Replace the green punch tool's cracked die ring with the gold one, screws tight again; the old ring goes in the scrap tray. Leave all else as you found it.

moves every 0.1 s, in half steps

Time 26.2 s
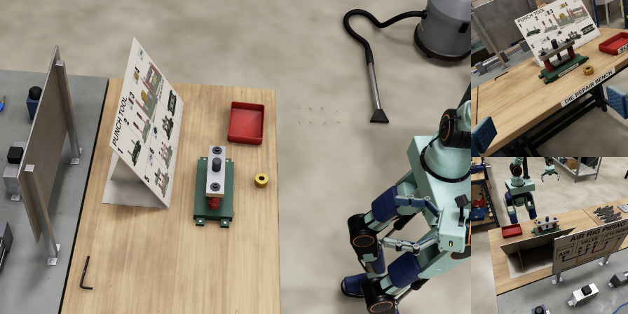C551 R622824468411532533538510592138e680729494

hold
hold
Re486500499
Re476502498
hold
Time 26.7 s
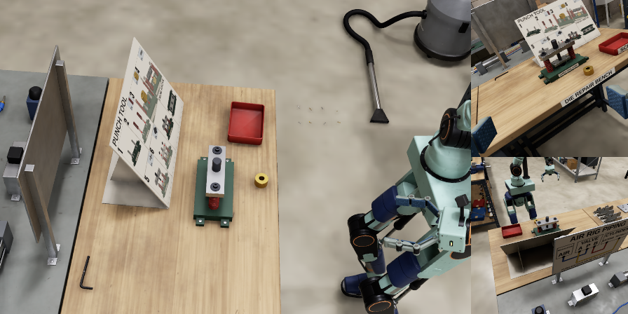C551 R622824468411532533538510592138e677729494

hold
hold
hold
hold
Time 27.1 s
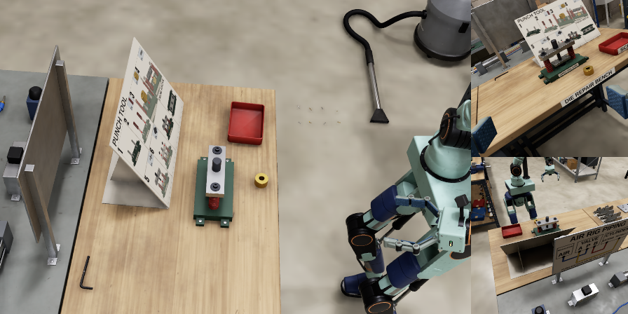C551 R622824468411532533538510592138e677729494

B502502500
B508506498
B517512496
B527519494
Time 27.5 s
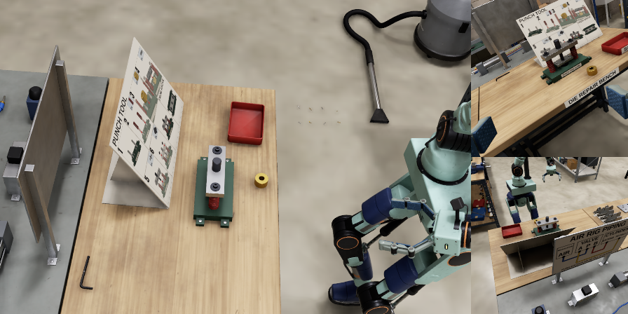C551 R617824465411531534538511592138e673729491

B535525492
B541529491
B545532490
B547533489
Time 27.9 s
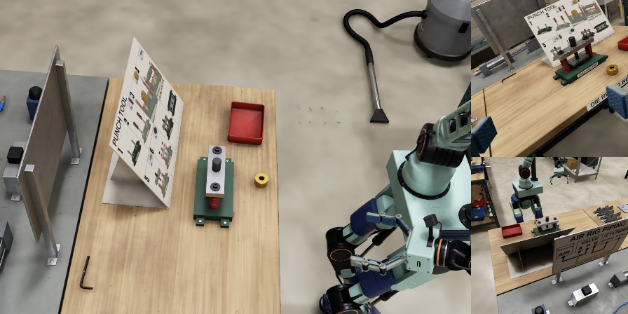C551 R598824452412532536541510591138e656729478

B547534489
B546533489
B543530490
B538527491
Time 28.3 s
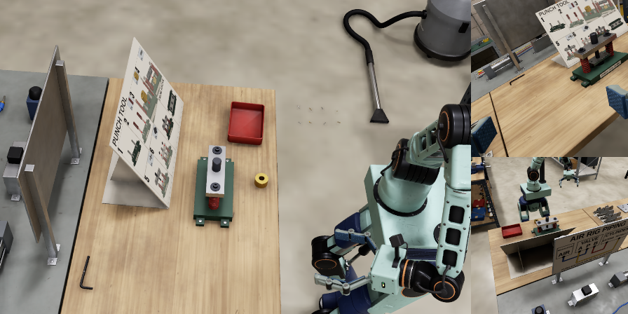C551 R576824440414532539544510589138e635729464

B531522493
B524517495
B515510497
B506504499
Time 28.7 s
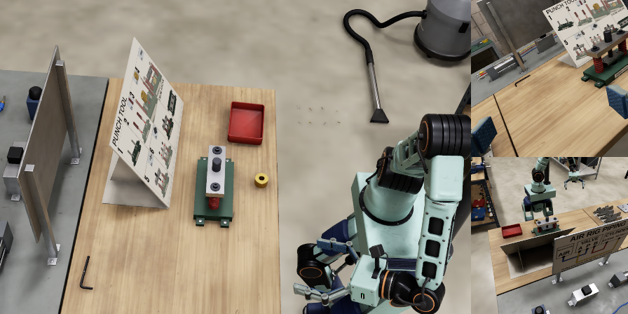C551 R566824434414532540545510588138e623729456

hold
hold
hold
hold
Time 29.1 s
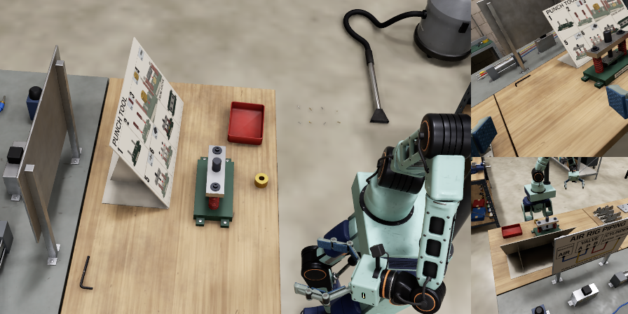C551 R567824434414532540545510589138e623729456

hold
R478502502502500498460
R452506502501498494460
R428510504502498489460
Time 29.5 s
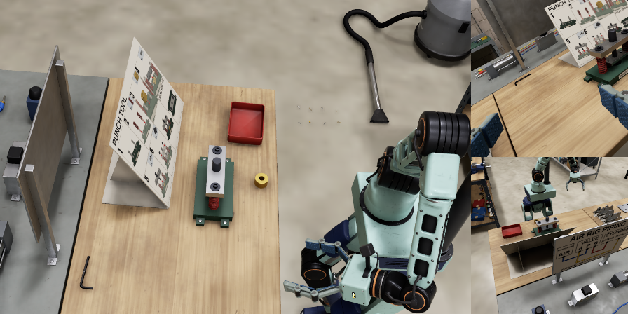C551 R560825435415534540545508589119e622729457

R414510504504498485460
R403512504503496483460
R399514504503494483472
R400512506505494481500
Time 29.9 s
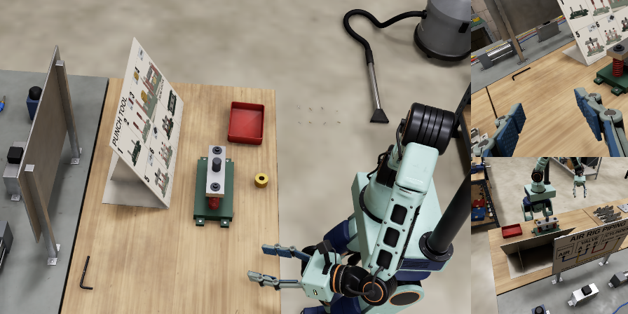C551 R539828436419543540544499590070e615729460

R399512504505494481500
R397512503503492479500
R399512504503492479500
R399512504501490480500
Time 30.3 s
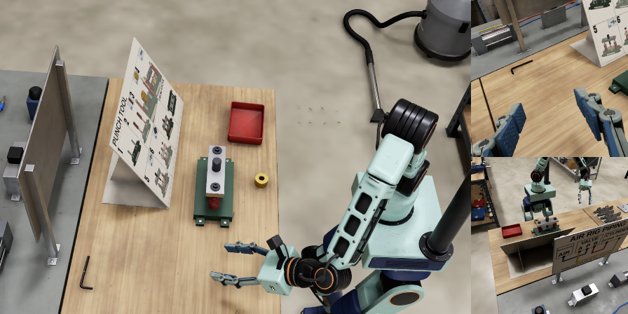C551 R517831438425554538539490591070e606730462

R399514504499490482500
R397512505499488482500
R397514503497488482500
R397512503495488483500
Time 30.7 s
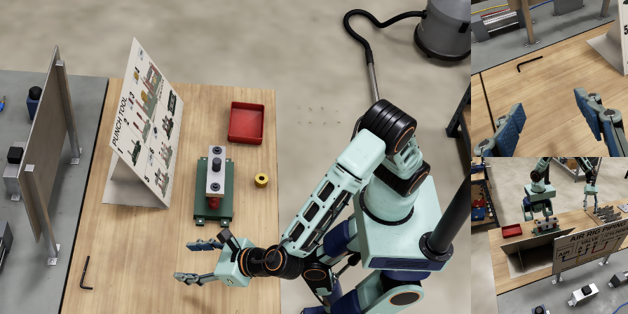C551 R495833439431564533531486594070e596733464

R399512502493486485500
R399512503491486485500
R399512502490486487500
R399512503488484490500
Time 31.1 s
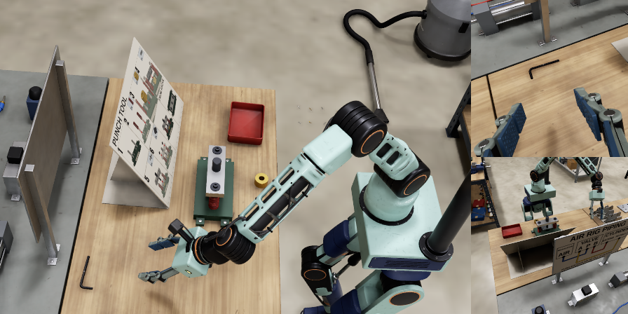C551 R473836440436573523521488597070e583739467

R399512501489484492500
R399512503489486494500
R405514500487486494500
R415510500489488496500
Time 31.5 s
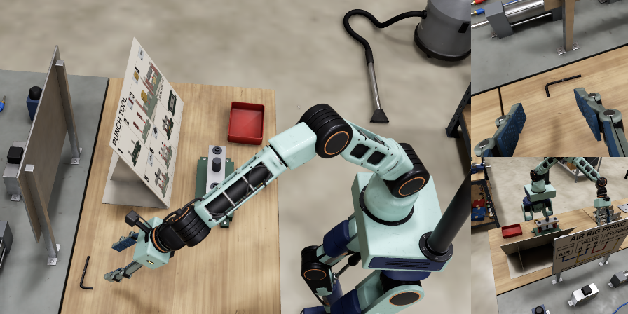C551 R452839441439578511511495599070e568749474

R427508502492490499500
R447506499492492499500
R463504498
R482502499
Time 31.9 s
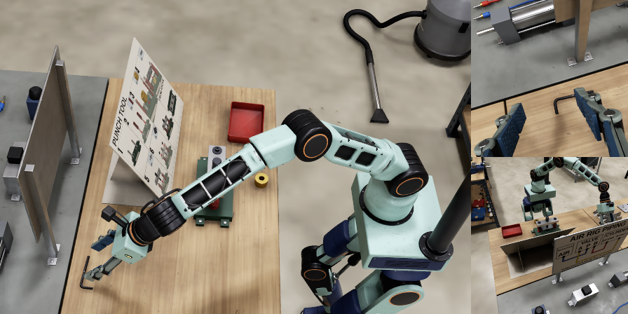C551 R442840442439579505507499600070e559758478

R496502499498498502500
R500500500
hold
R498502498500500500464
